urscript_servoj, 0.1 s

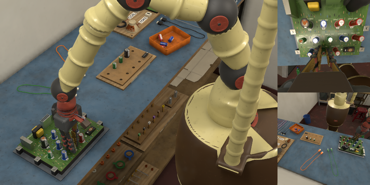R joints -26 27 35 91 -1 27 34, 525 241 814, 1 0 -100, -13 -99 0, 16. Torso joints 245. Camera -86 982 1961, 31 -66 -69, -90 -44 1
servoj([-0.4543, 0.4699, 0.6140, 1.5848, -0.0110, 0.4643, 0.5896])
rq_move(225)
set_torso([0.245])

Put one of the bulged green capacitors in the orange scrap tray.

servoj([-0.4536, 0.4592, 0.6101, 1.5904, -0.0138, 0.4750, 0.5887])
rq_move(255)
